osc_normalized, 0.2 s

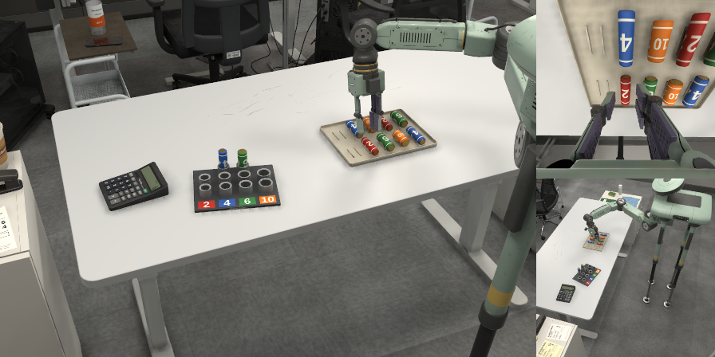R 711 119 69, -26 0 -97, 2 -100 0, 33. Base. Camera -512 848 956, 75 -27 -61, -35 -94 -1

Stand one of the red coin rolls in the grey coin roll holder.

[-0.002, 0.002, -0.025, 0.000, 0.000, 0.000, 0.46, 0.000, 0.000, 0.000]
